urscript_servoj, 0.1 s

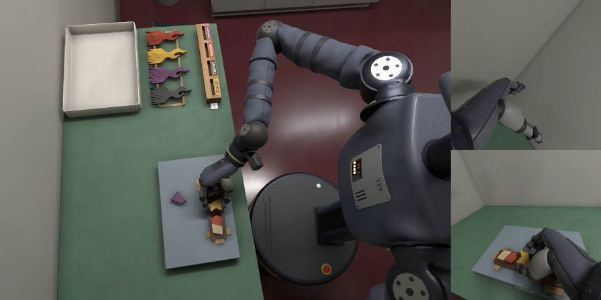R joints 63 42 -85 125 28 -47 105, 451 32 69, -6 68 -73, 99 13 4, 15, tips 15 25 124, 16 66 125, 6 45 62, -10 43 56, -22 42 51. L joints 28 31 9 143 7 -92 102, 509 341 348, 93 -30 -19, -32 -94 -8, 96, tips 15 12 123, 21 -106 124, 4 -106 125, -13 -107 122, -28 -104 102. Torso joints 636. Base. Camera 477 187 906, -6 -35 -93, -100 -1 7
servoj([1.1080, 0.7282, -1.4845, 2.1857, 0.4838, -0.8261, 1.8275]) # right
rq_move(215) # right
set_thumb([0.015, 0.025, 0.124]) # right
set_index([0.016, 0.066, 0.125]) # right
set_middle([0.006, 0.045, 0.062]) # right
set_ring([-0.010, 0.043, 0.056]) # right
set_little([-0.022, 0.042, 0.051]) # right
servoj([0.4800, 0.5460, 0.1588, 2.5037, 0.1197, -1.6066, 1.7801]) # left
rq_move(0) # left
set_thumb([0.015, 0.012, 0.123]) # left
set_index([0.021, -0.106, 0.124]) # left
set_middle([0.004, -0.106, 0.125]) # left
set_ring([-0.013, -0.107, 0.122]) # left
set_little([-0.028, -0.104, 0.102]) # left
set_torso([0.636])
set_base([0.000, 0.000, 0.0000])

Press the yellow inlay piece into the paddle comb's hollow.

servoj([1.0700, 0.7090, -1.4807, 2.1773, 0.4191, -0.8346, 1.8472]) # right
rq_move(255) # right
set_thumb([0.017, 0.042, 0.120]) # right
set_index([0.018, 0.050, 0.120]) # right
set_middle([0.006, 0.045, 0.063]) # right
set_little([-0.021, 0.041, 0.052]) # right
set_base([0.000, 0.000, -0.0002])
